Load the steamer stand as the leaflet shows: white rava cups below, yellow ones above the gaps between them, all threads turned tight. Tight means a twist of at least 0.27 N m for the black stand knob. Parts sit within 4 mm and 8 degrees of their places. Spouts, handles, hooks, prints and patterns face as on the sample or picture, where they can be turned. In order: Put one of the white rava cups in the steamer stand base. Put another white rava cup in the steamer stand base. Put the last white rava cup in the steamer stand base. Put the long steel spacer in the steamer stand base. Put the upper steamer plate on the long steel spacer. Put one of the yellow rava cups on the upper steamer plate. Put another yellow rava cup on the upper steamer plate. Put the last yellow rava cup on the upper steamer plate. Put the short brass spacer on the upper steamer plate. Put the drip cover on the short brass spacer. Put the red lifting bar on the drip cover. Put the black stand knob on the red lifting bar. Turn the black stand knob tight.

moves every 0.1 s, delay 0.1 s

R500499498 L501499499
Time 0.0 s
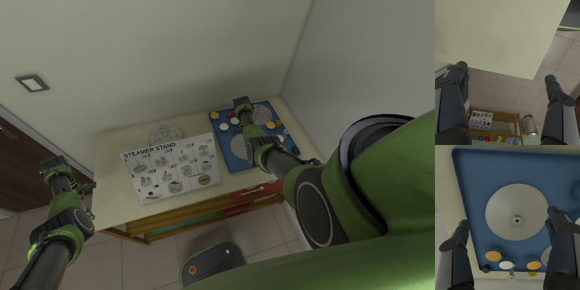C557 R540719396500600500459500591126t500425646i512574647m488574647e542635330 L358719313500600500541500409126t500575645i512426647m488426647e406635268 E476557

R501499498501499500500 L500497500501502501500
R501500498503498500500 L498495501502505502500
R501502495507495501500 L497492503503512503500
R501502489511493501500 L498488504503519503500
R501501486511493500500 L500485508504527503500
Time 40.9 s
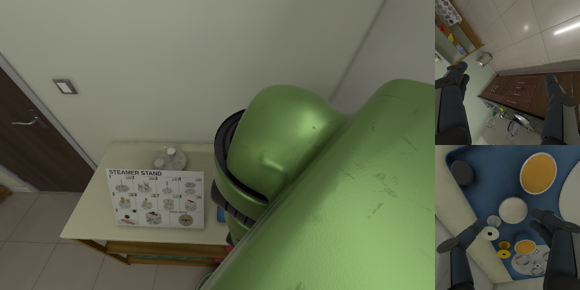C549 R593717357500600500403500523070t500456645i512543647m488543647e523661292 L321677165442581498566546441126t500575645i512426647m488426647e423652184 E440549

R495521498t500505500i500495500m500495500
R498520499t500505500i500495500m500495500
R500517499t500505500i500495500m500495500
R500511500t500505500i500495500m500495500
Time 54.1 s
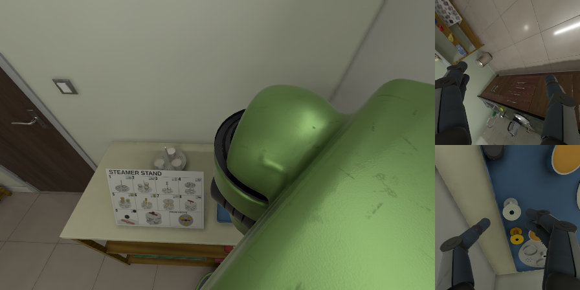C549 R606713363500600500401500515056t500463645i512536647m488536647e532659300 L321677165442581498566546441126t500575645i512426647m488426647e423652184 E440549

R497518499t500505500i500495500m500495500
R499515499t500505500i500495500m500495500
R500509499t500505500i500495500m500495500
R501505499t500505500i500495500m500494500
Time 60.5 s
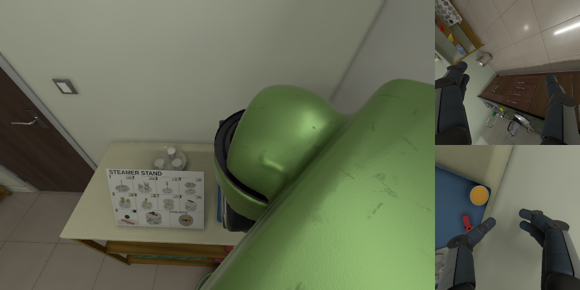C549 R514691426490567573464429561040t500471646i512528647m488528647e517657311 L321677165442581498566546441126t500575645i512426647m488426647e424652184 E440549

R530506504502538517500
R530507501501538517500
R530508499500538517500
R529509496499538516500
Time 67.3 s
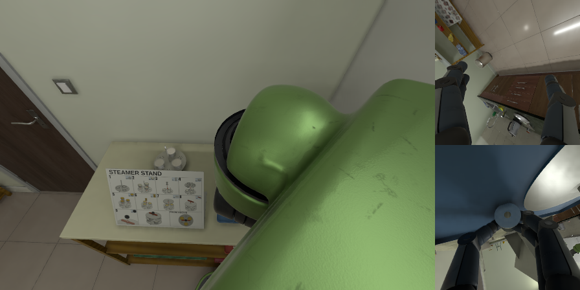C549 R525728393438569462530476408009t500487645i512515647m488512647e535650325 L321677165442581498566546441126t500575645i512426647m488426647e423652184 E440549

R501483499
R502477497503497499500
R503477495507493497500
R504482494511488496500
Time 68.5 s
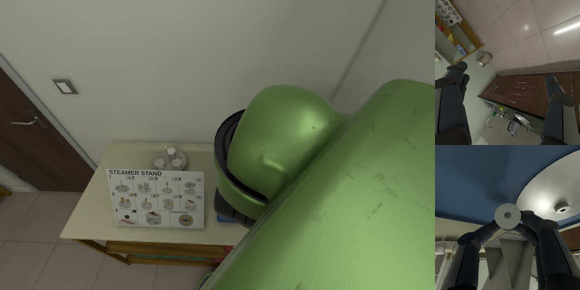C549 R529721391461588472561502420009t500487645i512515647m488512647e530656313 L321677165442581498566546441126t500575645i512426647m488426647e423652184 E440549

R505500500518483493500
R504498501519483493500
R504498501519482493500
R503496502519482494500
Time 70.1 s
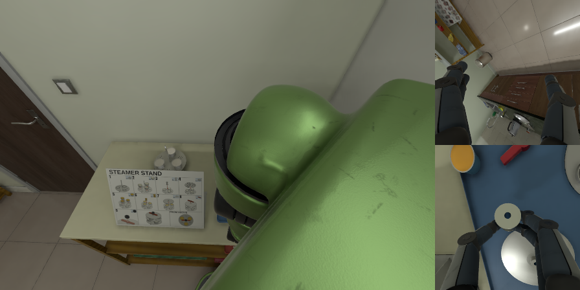C549 R530714396488594533599515495009t500487645i512515647m488512647e523660296 L321677165442581498566546441126t500575645i512426647m488426647e423652184 E440549

R492486503519483494500
R491487502519483494500
R491492501518484494500
R492507501515487495500
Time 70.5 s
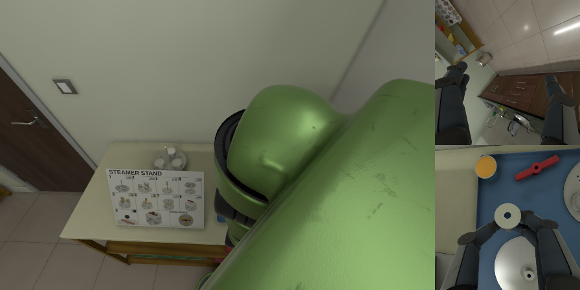C549 R527710398486587548599508513009t500487645i512515647m488512647e522661293 L321677165442581498566546441126t500575645i512426647m488426647e423652184 E440549

R494523500511490496500
R497531500
R499532499
R500526499
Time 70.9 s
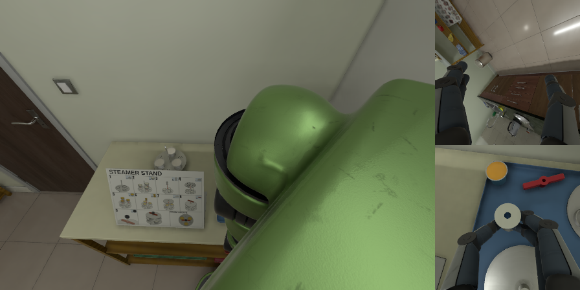C549 R525716399484580558596501526009t500487645i512515647m488512647e521661291 L321677165442581498566546441126t500575645i512426647m488426647e423652184 E440549

R501519499
R501511499
hold
hold
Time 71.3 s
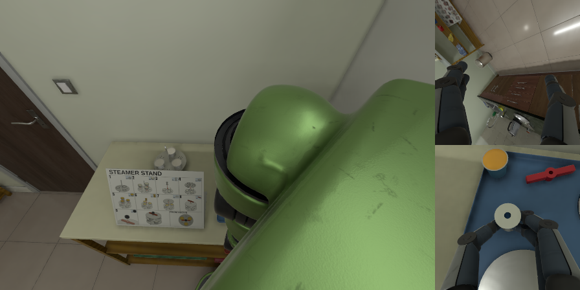C549 R525722398484580558596500527009t500487645i512515647m488512647e521661292 L321677165442581498566546441126t500575645i512426647m488426647e423652184 E440549

hold
hold
R501502499503500500500
R501505498506500500500
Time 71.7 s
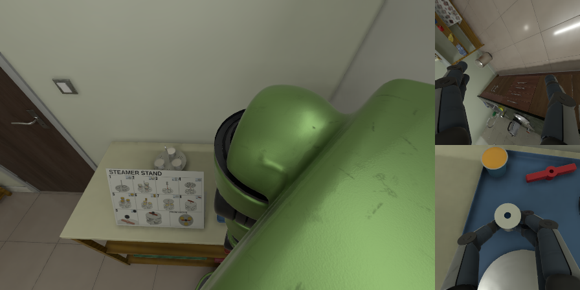C549 R525722398484580558596500527009t500487645i512515647m488512647e521661292 L321677165442581498566546441126t500575645i512426647m488426647e423652184 E440549

R501507497507500500500
R501506498507500500500
R501505498506500500500
R501504499505500501500
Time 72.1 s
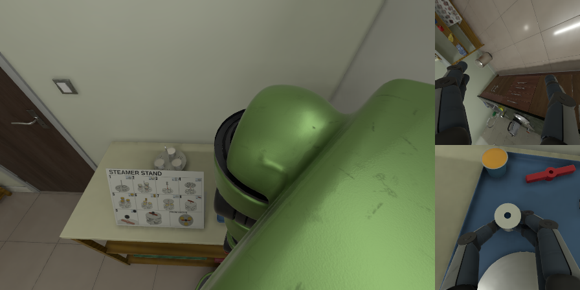C549 R525724398484576563596498527009t500487645i512515647m488512647e520661290 L321677165442581498566546441126t500575645i512426647m488426647e423652184 E440549

R501503499
R501501499502500500500
hold
hold
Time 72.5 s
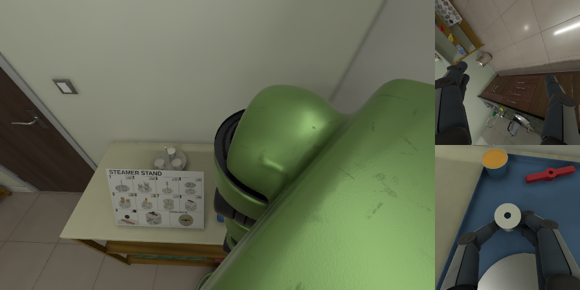C549 R525725398483573566596498527009t500487645i512515647m488512647e520661289 L321677165442581498566546441126t500575645i512426647m488426647e423652184 E440549

hold
Rt500506498i500493497m500495498
Rt500499500i500499500m500499500
Rt500499500i500502500m500502500
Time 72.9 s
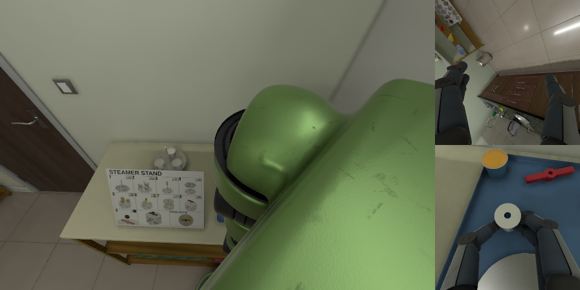C549 R525725398484573566596498527010t500486646i512515647m488512647e520661289 L321677165442581498566546441126t500575645i512426647m488426647e423652184 E440549

Rt500498500i500503500m500503500
Rt500497500i500504500m500504500
Rt500492500i500507500m500508500
Rt500485500i500514500m500515500
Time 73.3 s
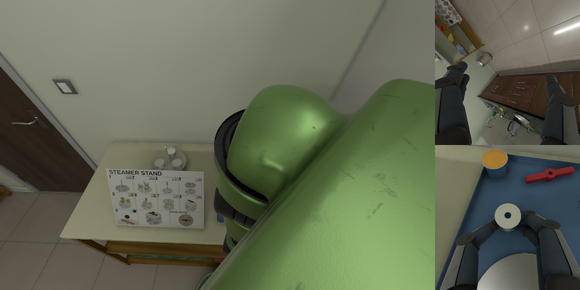C549 R525725398484573566596498527017t500483646i512519647m488516647e520661289 L321677165442581498566546441126t500575645i512426647m488426647e423652184 E440549

Rt500482500i500516499m500518500
hold
hold
hold
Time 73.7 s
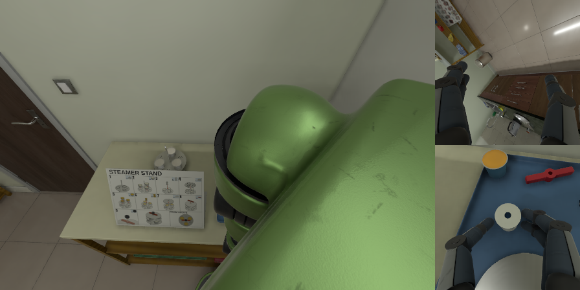C549 R525725398484573566596498527049t500466646i512533647m488532647e520661289 L321677165442581498566546441126t500575645i512426647m488426647e423652184 E440549

hold
hold
hold
R500493500
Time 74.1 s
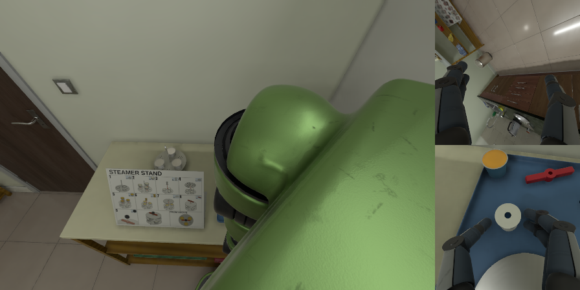C549 R525725398484573566596498527054t500464646i512536646m488535647e520661289 L321677165442581498566546441126t500575645i512426647m488426647e423652184 E440549

R501485500
R500477500497501501500
R500473501493502501500
R500479503487503501500
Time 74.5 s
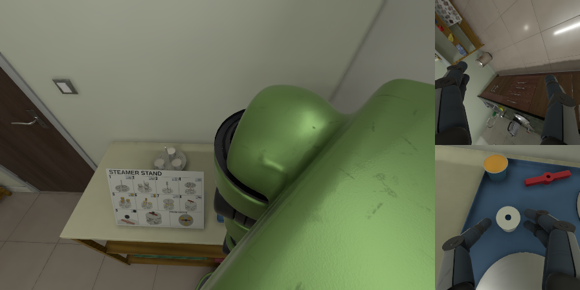C549 R525721398484574565596498526054t500464646i512536646m488535647e520661288 L321677165442581498566546441126t500575645i512426647m488426647e423652184 E440549

R500487504482505501500
R501495505479506501500
R501498505478507500500
R501498505478508500500
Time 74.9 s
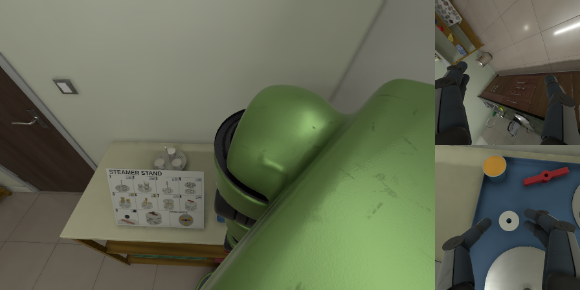C549 R525717399486585551598503521054t500464646i512536646m488535647e522660295 L321677165442581498566546441126t500575645i512426647m488426647e423652184 E440549

R500498503478508499500
R500496502478509498500
R500493502478509497500
R500491502478510497500
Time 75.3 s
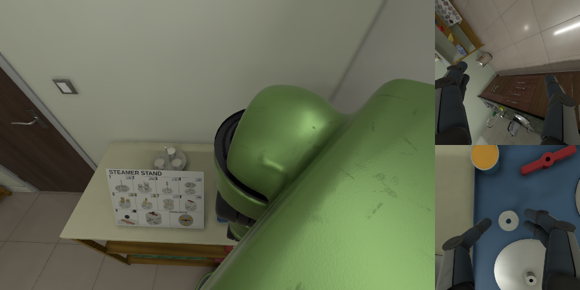C549 R525717400491595531599506511054t500464646i512536646m488535647e523659303 L321677165442581498566546441126t500575645i512426647m488426647e423652184 E440549

R500489502479510496500
R500489501481510496500
R500489501484509496500
R500490500488507497500
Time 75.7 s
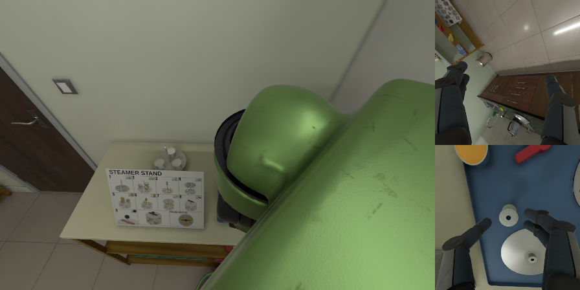C549 R525714400497599512600503501054t500464646i512536646m488535647e524657309 L321677165442581498566546441126t500575645i512426647m488426647e423652184 E440549

R500493500492505498500
R500495500
hold
R500498499499500500500
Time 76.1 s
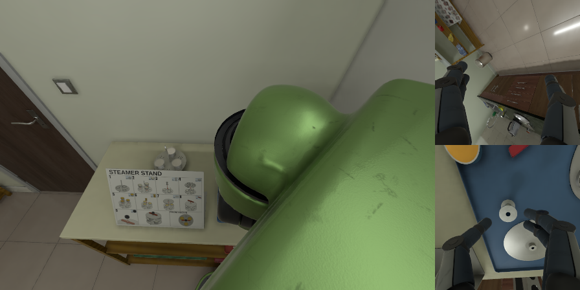C549 R525712400500600501600500494054t500464646i512536646m488535647e525656314 L321677165442581498566546441126t500575645i512426647m488426647e423652184 E440549

R501499499
hold
hold
R500505500t500504500i500496500m500496500
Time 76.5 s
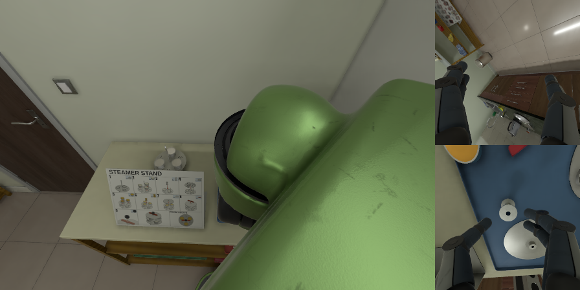C549 R524712400500600500600500494054t500464646i512536646m488535647e525656314 L321677165442581498566546441126t500575645i512426647m488426647e423652184 E440549

R500511500t500505500i500495500m500495500
R500516499t500505500i500495500m500495500
R500517499t500506500i500495500m500495500
R500515499t500506500i500495500m500495500
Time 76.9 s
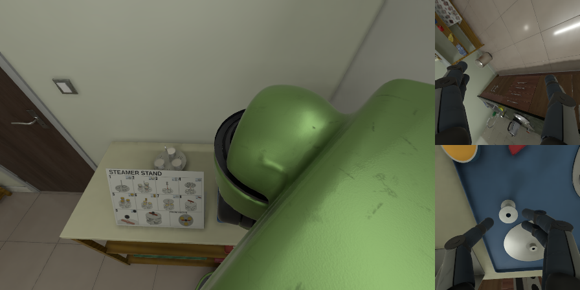C549 R524715400500600500600500494045t500469646i512531647m488530647e525656314 L321677165442581498566546441126t500575645i512426647m488426647e423652184 E440549

R500512499t500506500i500495500m500494500
R501508500t500506500i500495500m500494500
Rt500506500i500495500m500494500
Rt500506500i500495500m500494500
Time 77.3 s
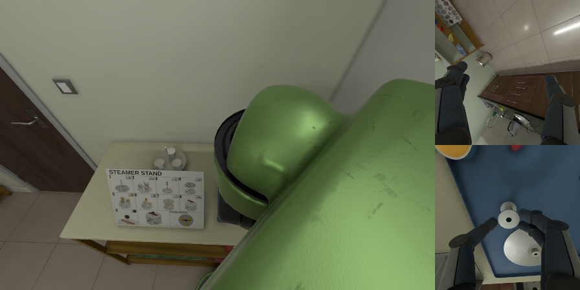C549 R524719400500600500600500494032t500476646i512525647m488524647e525656315 L321677165442581498566546441126t500575645i512426647m488426647e423652184 E440549

Rt500500499i500495500m500499500
Rt500504499i500498500m500497499
R500500499t500509497i500496499m500494498
Rt500513496i500494498m500491497
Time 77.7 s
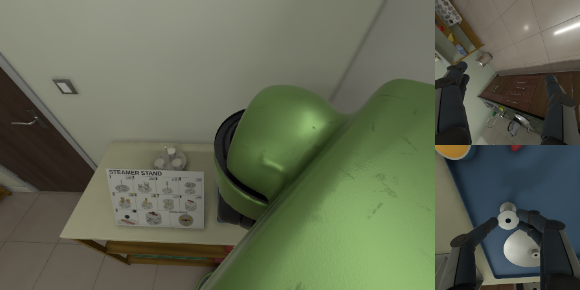C549 R524719400500600500600500494030t500476646i512523647m488523647e525656315 L321677165442581498566546441126t500575645i512426647m488426647e423652184 E440549

Rt500513496i500493497m500490497
R501499499i500492497
R501493499
R499486500
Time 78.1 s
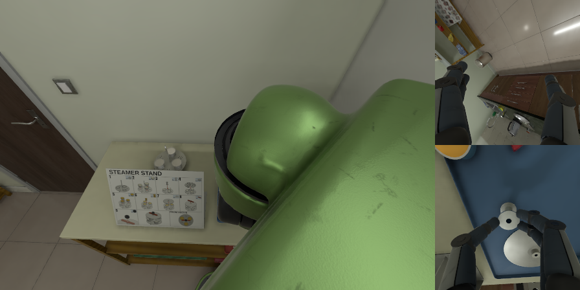C549 R524719400500600500600500494028t500478645i512523646m488523647e525656314 L321677165442581498566546441126t500575645i512426647m488426647e423652184 E440549

R490477501
R479470503
R463466505500499500500
R450464507500498500500
